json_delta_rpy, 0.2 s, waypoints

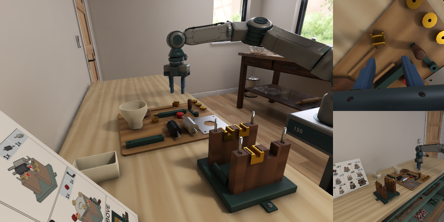R 544 -396 98, 0 1 -100, -75 66 0, 42. Base. Camera 824 374 342, -25 -89 -39, -95 30 -6

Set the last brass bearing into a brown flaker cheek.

{"arm": {"position": {"x": -0.5, "y": -26.8, "z": -4.2}, "rotation": {"roll": -0.2, "pitch": 0.2, "yaw": 2.6}}}
